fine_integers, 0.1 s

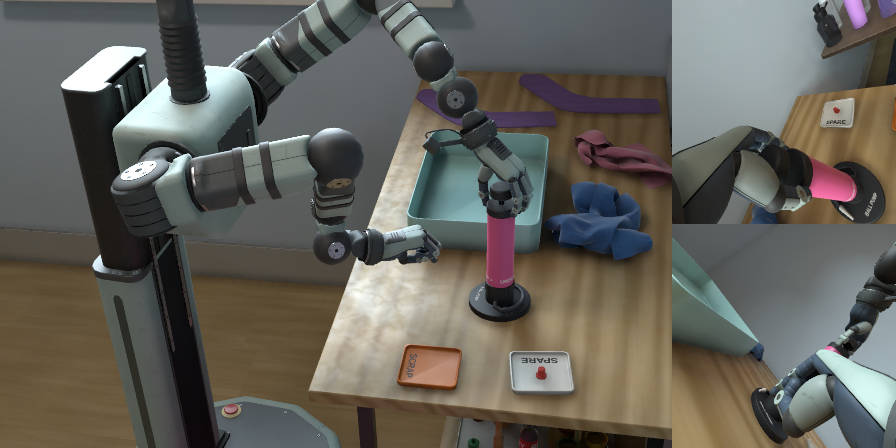R 448 93 72, 55 30 -78, 68 38 63, 0, tips 18 37 67, 15 39 104, 5 37 62, -9 34 56. L 575 81 212, 0 -1 -100, -93 36 0, 44, tips 13 -10 104, 18 -67 105, 3 -67 105, -10 -61 102. Base. Camera 831 -1401 1158, -30 79 -54, 95 31 -7
44831,9331,7154,13628,23092,8124,0,1777,3721,6747,1464,3944,10437,507,3672,6228,-851,3369,5571,57505,8120,21188,17816,-25847,89,4386,1272,-1029,10435,1811,-6675,10516,278,-6674,10517,-1018,-6130,10208,0,0,0

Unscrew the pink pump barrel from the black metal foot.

44840,9310,7154,13629,23092,8124,0,1800,3720,6778,1452,3964,10478,506,3671,6218,-883,3386,5538,57294,8256,21652,17816,-25850,105,2886,1445,-3795,9838,1674,-4780,10217,385,-5527,10317,-1018,-5931,10208,3,-10,-4
